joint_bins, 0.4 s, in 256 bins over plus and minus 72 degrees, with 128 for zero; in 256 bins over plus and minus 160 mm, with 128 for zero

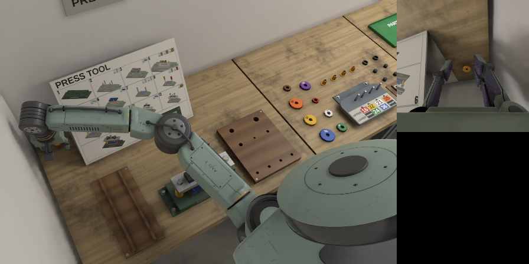R joints 0 105 -93 54 90 -94 79, 864 275 923, 22 -12 -97, 44 90 -1, 46. Torso joints 603. Base. Camera 135 382 1931, 40 -41 -82, -65 -76 6

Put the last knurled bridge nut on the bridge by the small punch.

117 124 127 99 124 130 110 98 128 128 128 128
